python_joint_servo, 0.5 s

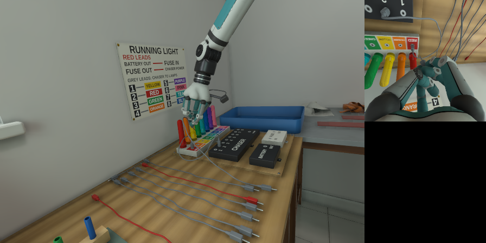R joints 9 33 101 27 34 -71, 668 -31 151, 29 21 -93, 70 62 35, 18, tips 0 29 99, 11 -1 142, 6 -9 116, -6 -10 116, -12 -2 143. Torso joints 659. Base. Camera 308 489 319, 59 -77 -24, -80 -58 -13
arm.servo_j([0.155, 0.574, 1.769, 0.472, 0.586, -1.248])
arm.gripper.move(0.018)
arm.move_thumb(0.000, 0.029, 0.099)
arm.move_index(0.011, -0.001, 0.142)
arm.move_middle(0.006, -0.009, 0.116)
arm.move_ring(-0.006, -0.010, 0.116)
arm.move_little(-0.012, -0.002, 0.143)
torso.move(0.659)
base.move(0.000, 0.000, 0.000)

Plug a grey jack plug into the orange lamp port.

arm.servo_j([0.253, 0.688, 1.846, 1.151, 0.329, -1.611])
arm.gripper.move(0.019)
arm.move_thumb(0.000, 0.028, 0.100)
arm.move_index(-0.002, 0.000, 0.134)
arm.move_middle(-0.005, -0.011, 0.106)
arm.move_ring(0.006, -0.011, 0.105)
arm.move_little(0.001, 0.001, 0.135)
